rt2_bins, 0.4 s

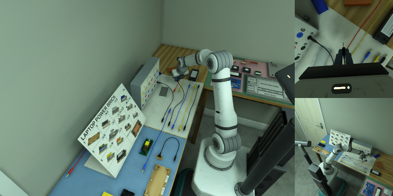R 436 -485 72, 22 -31 -93, -80 -60 1, 9. Base. Camera 225 673 965, 27 -68 -68, -94 -35 -1

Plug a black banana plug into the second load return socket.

0 165 163 128 125 124 230 255 128 128 128
